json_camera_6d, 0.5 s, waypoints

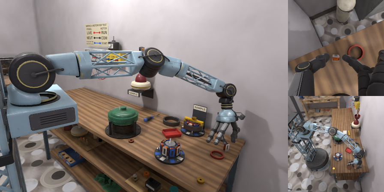R 480 247 988, 7 100 2, -92 7 -38, 38, tips 0 -31 176, 30 124 157, 0 30 179, -30 121 160. Base. Camera 583, 3 -96 -29
{"arm": {"position": [0.480, 0.247, 0.988], "rotation": [0.382, -0.014, -0.924, -0.921, 0.074, -0.382], "gripper": 0.038, "thumb": [0.000, -0.031, 0.176], "index": [0.030, 0.124, 0.157], "middle": [0.000, 0.030, 0.179], "ring": [-0.030, 0.121, 0.160]}, "base": [0.000, 0.000, 0.000]}

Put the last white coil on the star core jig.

{"arm": {"position": [0.477, 0.272, 1.001], "rotation": [0.398, -0.016, -0.917, -0.914, 0.080, -0.398], "gripper": 0.026, "thumb": [0.000, -0.026, 0.176], "index": [0.030, 0.125, 0.157], "middle": [0.000, 0.023, 0.179], "ring": [-0.030, 0.124, 0.157]}, "base": [0.000, 0.000, 0.001]}
